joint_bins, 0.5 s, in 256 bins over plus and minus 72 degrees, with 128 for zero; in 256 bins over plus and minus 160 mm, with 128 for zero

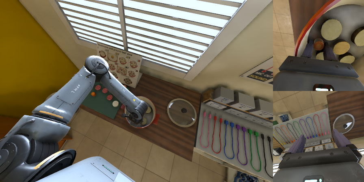R joints -10 135 5 103 -70 41 117, 413 -490 1196, 0 0 -100, 0 100 0, 94. L joints 82 18 -121 116 -62 -21 98, 299 79 808, 0 0 -100, 100 6 0, 37. Torso joints 765. Base. Head 29 64. Camera 214 30 1557, 38 21 -90, 48 -88 0

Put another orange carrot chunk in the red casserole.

128 128 128 128 128 128 128 255 144 132 137 145 117 141 142 100 129 128 128 128 128 128
